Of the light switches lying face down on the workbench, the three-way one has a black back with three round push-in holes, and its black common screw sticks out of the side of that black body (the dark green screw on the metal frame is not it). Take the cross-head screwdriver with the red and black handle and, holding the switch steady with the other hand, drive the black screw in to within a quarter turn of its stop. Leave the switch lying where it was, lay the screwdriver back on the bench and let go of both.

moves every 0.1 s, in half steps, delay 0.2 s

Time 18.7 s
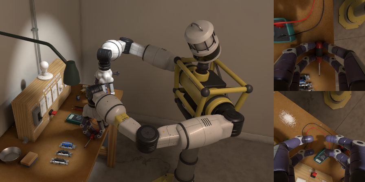C532 R458772661500600500542500409040t529467710i529533711m471533711r471467711e491715772 L449808602500600500595500467031t530527734i529471734m471473734r471528734e530740518

hold
Lt500501499
hold
L500496500
L500488500
L500478500t500500501i500501500m500499500
L500468500t500501501i500500501r500501500
L501458498502498501500m500498500r500502500
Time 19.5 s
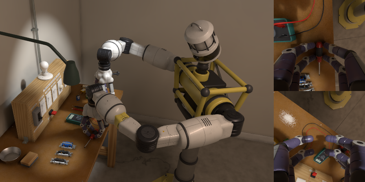C532 R458772661500600500542500409040t529467710i529533711m471533711r471467711e491715772 L449806602500600500595500467032t530528733i529470734m471472734r471528734e530739518

L499450497502492504500
R499504487500496500500 L503442475503472509500
R495508468500492500500 L508436442506444516500
R490514437500484500500 L506440410509426518500
